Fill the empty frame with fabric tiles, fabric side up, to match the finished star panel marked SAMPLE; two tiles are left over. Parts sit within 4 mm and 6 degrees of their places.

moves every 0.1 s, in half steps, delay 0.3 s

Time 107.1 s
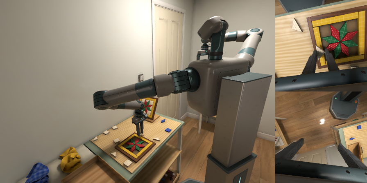C519 R657561577500600499408500461128e727494529 L494676483500600500431500428029e444570427

Le502504502
hold
hold
hold
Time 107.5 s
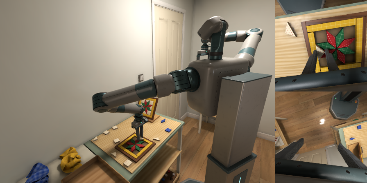C519 R657561577500600499408500461128e727494529 L493681478500600500433500426029e444572422

hold
hold
L500498500
hold
L502498500
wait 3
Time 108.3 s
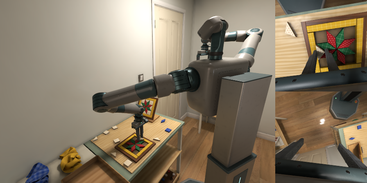C519 R657561577500600499408500461128e727494529 L493681478500600500433500425029e444572422

L500502498
L498506498
L498514498
L500516498
L500514498
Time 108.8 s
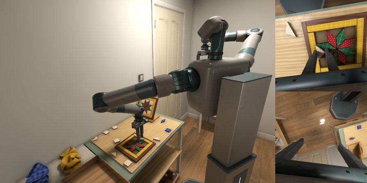C519 R657561577500600499408500461128e727494529 L494681478500600500433500425029e444572423

L500508498500500500510
L500504498500500500508
hold
hold
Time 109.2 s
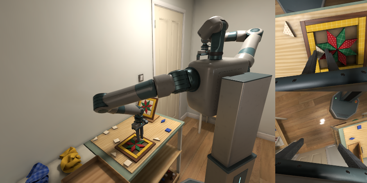C519 R657561577500600499408500461128e727494529 L493684478500600500433500425040e445573423

L500496500
L500486498
L495472495500500500504
L475458482
L449450463
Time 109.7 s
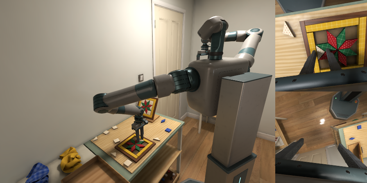C519 R657561577500600499408500461128e727494529 L493684478500600499433500426037e445574423

L421456447500498500500
L405468436
L396482431500496500500
L394492430
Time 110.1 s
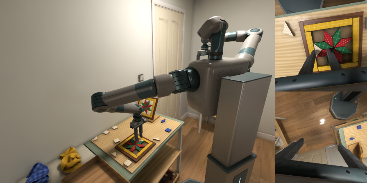C519 R657561577500600499408500461128e727494529 L490678475500600499433499426041e444569417

L392498430500496500500
L392502428
L394508428
L398516431500498502500
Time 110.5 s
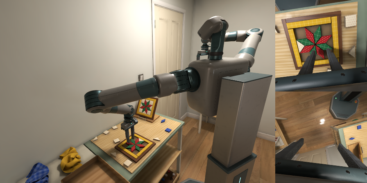C519 R657561577500600499408500461128e727494529 L473674465500600500435500424041e444561399

L412526441
L431534452502498502500
L456536469
L476530484500498500500
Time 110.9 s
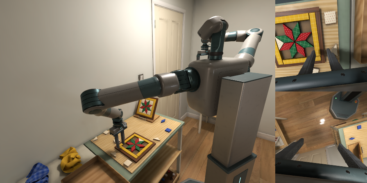C519 R657561577500600499408500461128e727494529 L452676452500600500436500423041e446555385

L493518493
hold
hold
hold
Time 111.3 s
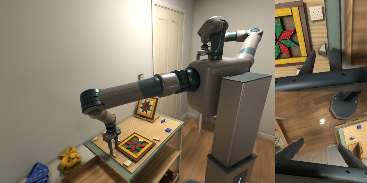C519 R657561577500600499408500461128e727494529 L445682447500600500436500423041e447556386

hold
hold
L502498500
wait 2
L502510500
L502520500
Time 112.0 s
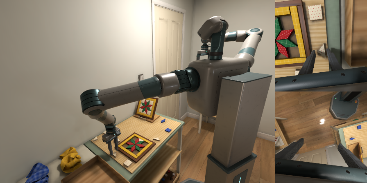C519 R657561577500600499408500461128e727494529 L445683447500600500437500423041e446556386

L500522500
L500514500
L500506498
hold
hold
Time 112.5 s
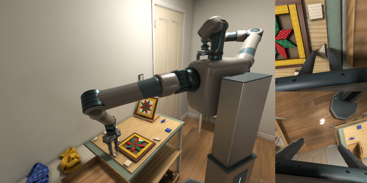C519 R657561577500600499408500461128e727494529 L445686447500600500437500423041e446557388

L502498498502500502460
hold
hold
L502498500500500500500
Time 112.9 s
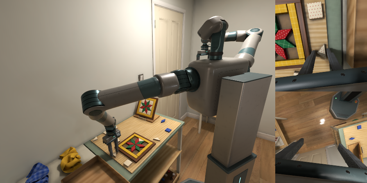C519 R657561577500600499408500461128e727494529 L445686447500600500437500423041e446558388

L502496500
L502486500
L502474498
L514454502
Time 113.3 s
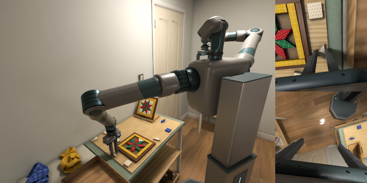C519 R657561577500600499408500461128e727494529 L445686447500600500437500423029e446558388

L531442507500502500500
L562448516
L589462525500504500500
L609480530500504500500
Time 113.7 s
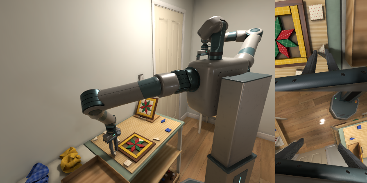C519 R657561577500600499408500461128e727494529 L447680447500600500436500423029e447555385

L612492532500506500500e487518541
L597508526e488522551
L578520521500504498500
L549526510
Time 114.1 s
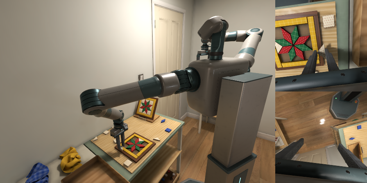C519 R657561577500600499408500461128e727494529 L463676452499600500435499424029e446556387

L526524504
L510516502
hold
hold
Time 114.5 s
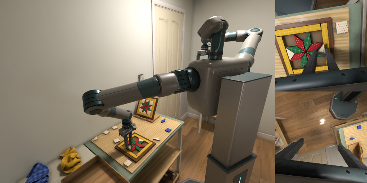C519 R657561577500600499408500461128e727494529 L472679455500600500433500425029e445559393

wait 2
L500502498
L500506498
L500512498
L500514498
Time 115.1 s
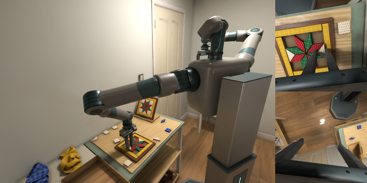C519 R657561577500600499408500461128e727494529 L473681455500600500433500425029e445560395

L500512498
L500508498500500500510
L500502498500500500508
hold
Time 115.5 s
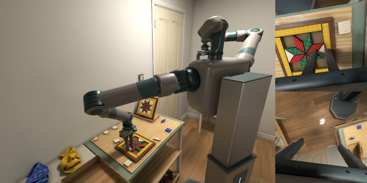C519 R657561577500600499408500461128e727494529 L473683455500600500433500426029e444561396

hold
L500496498
L500484500
L495470505500502502518
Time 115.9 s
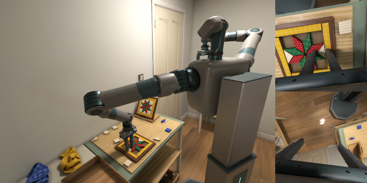C519 R657561577500600499408500461128e727494529 L473684455500600500433500426037e444562396

L474458526500508502500
L449454553500516500500
L425464575500524500500
L411478587500530500500
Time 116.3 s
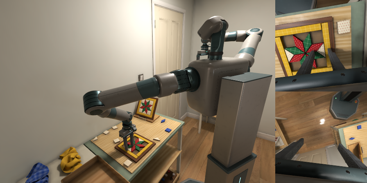C519 R657561577500600499408500461128e727494529 L471680456499600500432500427055e445560395

L404492592500532500500e489504567
L404504592500530500500
L416518582500526500500
L433530566500522502500
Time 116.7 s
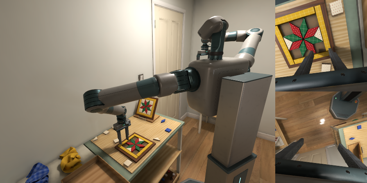C519 R657561577500600499408500461128e727494529 L459676468500600500423500436055e444560399

L457534542502514502500
L476530522502508502500
L491520507
hold
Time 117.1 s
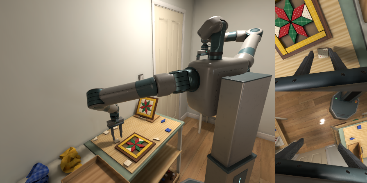C519 R657561577500600499408500461128e727494529 L445680482500600499414500449055e443563413

hold
hold
hold
L500510500
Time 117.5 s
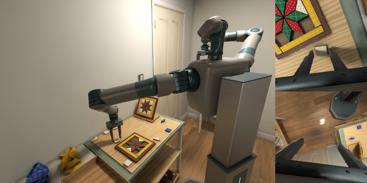C519 R657561577500600499408500461128e727494529 L443683483500600500413500451055e443564415

L498520500
L498522500
L500516500
hold
hold
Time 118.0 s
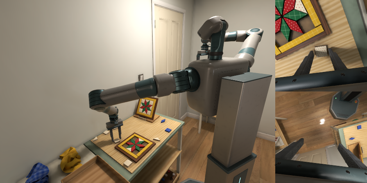C519 R657561577500600499408500461128e727494529 L443685484500600500413500451055e443565416

hold
L502498498500500500460
L502498498500500500460
L500498498500500500460
L500498498500500500490
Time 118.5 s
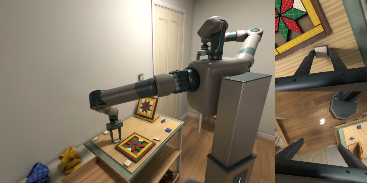C519 R657561577500600499408500461128e727494529 L443687484500600500413500451055e443566417

L500496498500500500490
L502482498500500500490
L506466499
L528448501500494500500
L556440503500486500500
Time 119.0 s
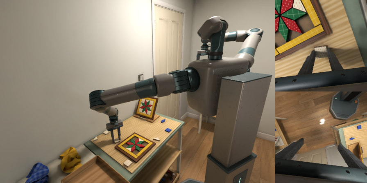C519 R657561577500600499408500461128e727494529 L443687484500600500413500451043e443566417

L590448504500478500500
L617464505500472500500e498494510
L635482506500470500500e499504528
L639494506500468498500
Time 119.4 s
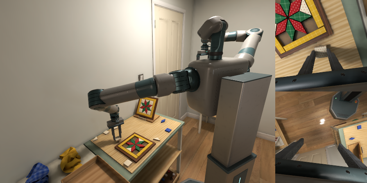C519 R657561577500600499408500461128e727494529 L449678484500600500416500446043e443563413

L625508506500472498500
L605520505500476498500
L570528503500484498500
L538528500
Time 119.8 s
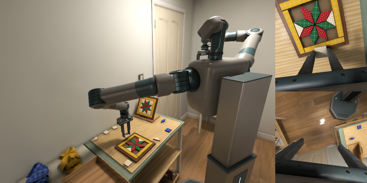C519 R657561577500600499408500461128e727494529 L468675485499600500425499434043e443564417

L516520499500496500500
L505508497500498500500
hold
hold
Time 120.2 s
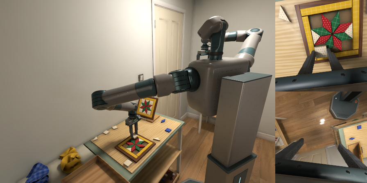C519 R657561577500600499408500461128e727494529 L482680486500600500433500426043e444570423

hold
hold
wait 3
L498502500
L498508500
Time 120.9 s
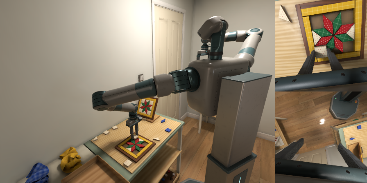C519 R657561577500600499408500461128e727494529 L482681486500600500433500426043e444570423

L498514498
L500516498
L500512498
L502508500500500500510
L502502498500500500508
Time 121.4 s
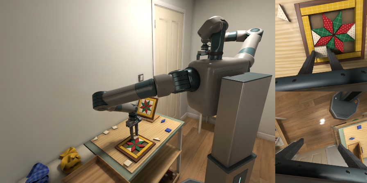C519 R657561577500600499408500461128e727494529 L482682486500600500433500426043e444570424

L502500498
hold
L500496498
L498484500
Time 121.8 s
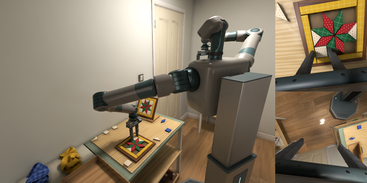C519 R657561577500600499408500461128e727494529 L482684486500600500433500426051e444571424

L493468505502500500504
L471452528502504500500
L445446550502508500500e494466513
L419456572502510502500
L405470586502512502500
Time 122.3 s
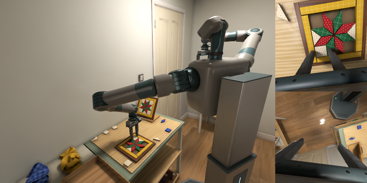C519 R657561577500600499408500461128e727494529 L481682486500600500433500426053e444570424

L398484593502514502500
L396490595502514502500
L396494595504514503500
L396498595504514503500e514506575
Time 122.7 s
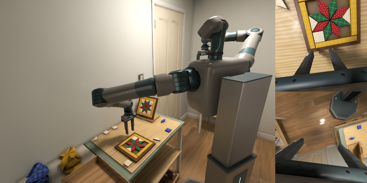C519 R657561577500600499408500461128e727494529 L470675497499600501429500429055e443566427

L396504595503514505500e519510582
L396512591503514505500e524518587
L410528579503512505500
L427540565503510505500
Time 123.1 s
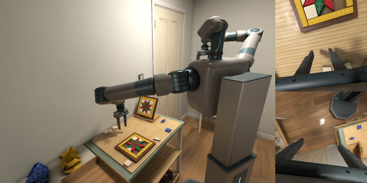C519 R657561577500600499408500461128e727494529 L452674513499600502424501435055e445566437

L453542543
L474536524
L491522509502502502500
hold
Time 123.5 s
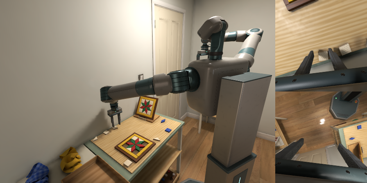C519 R657561577500600499408500461128e727494528 L436678528498600503419500441055e449570451

hold
L500500498
hold
hold
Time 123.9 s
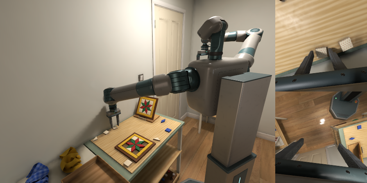C519 R657561577500600499408500461128e727494528 L433683531497600504418500443055e452574455

L500510500504500503500
L498520500505500505500
L498522500
L498514500
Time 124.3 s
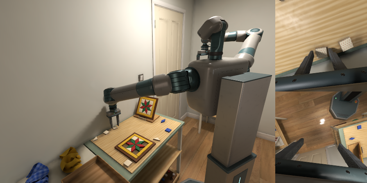C519 R657561577500600499408500461128e727494528 L433683531497600504418500443055e452574455

L500506500
hold
hold
L500498498500500500460
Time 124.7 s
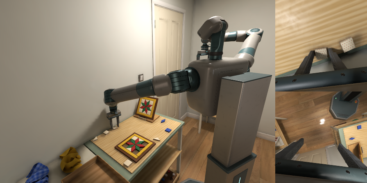C519 R657561577500600499408500461128e727494528 L432686531495600506418499443055e452576455

L500498498500500500460
L500498498500500500460
L502498498500500500490
L502496498500500500490
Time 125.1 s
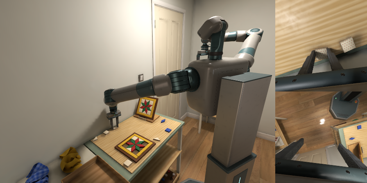C519 R657561577500600499408500461128e727494528 L432687532495600506418499443043e453577455

L502482498500500500490
L503466494
L512446476502498500500
L526436452500496500500e469452442
L541440420500492498500e463446415
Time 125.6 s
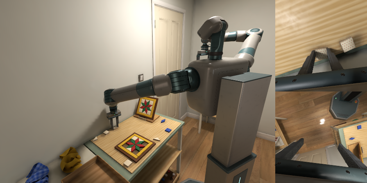C519 R657561577500600499408500461128e727494528 L432685532495600506418499443043e452575454

L551452395500490498500
L559470376498488498500
L563484370498488498500
L566494369498488498500
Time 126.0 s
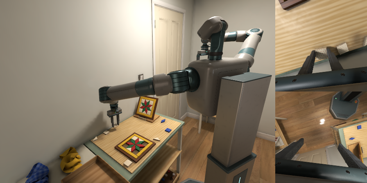C519 R657561577500600499408500461128e727495528 L437676523494600507420499440043e447569446

L566498369498488498500
L566498369500486498500e496482400
L566500369500486498500e500480401
L566504369500488498500e505484408
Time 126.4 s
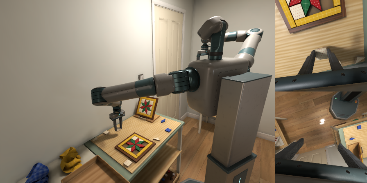C519 R657561577500600499408500461128e727494528 L447673502494600506424499435043e443564426

L565510373498488498500e508490414
L557520388498490500500e509496435
L548530406498490500500e507500455
L533534436
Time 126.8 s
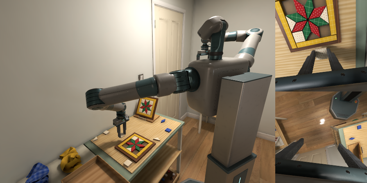C519 R657561577500600499408500461128e727494529 L459674477494600506430500429043e443560404

L518532464
L508522485
hold
hold
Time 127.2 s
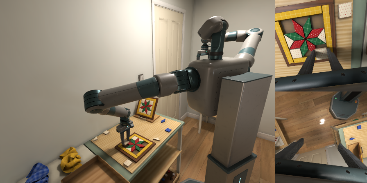C519 R657561577500600499408500461128e727494529 L465679465494600505433499426043e444560398

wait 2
L500500500
L498504500
L498510500
L500514500502500500500
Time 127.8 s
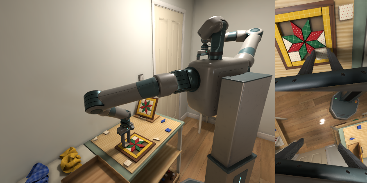C519 R657561577500600499408500461128e727494529 L465681464494600505433499426043e444561398

L502512500
L502508498502500500510
L500502498500500500508
L500498498
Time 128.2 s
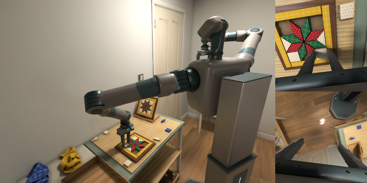C519 R657561577500600499408500461128e727494529 L465683464494600505433500426043e444562399

L500484500
L495470503500500500504
L476456522500498500500
L454448545500496500500
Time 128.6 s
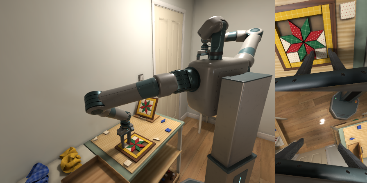C519 R657561577500600499408500461128e727494529 L465683464494600505433500426051e444562400

L432454568502494500500
L418466582
L411482589502494500500
L406490592502494502500e492506572
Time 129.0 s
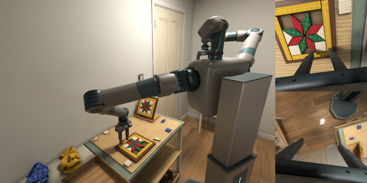C519 R657561577500600499408500461128e727494529 L458675470494600505435500424055e444560399

L406494592502494502500e494506578
L406494592502494502500
L406496592502494502500
L406500590502494502500
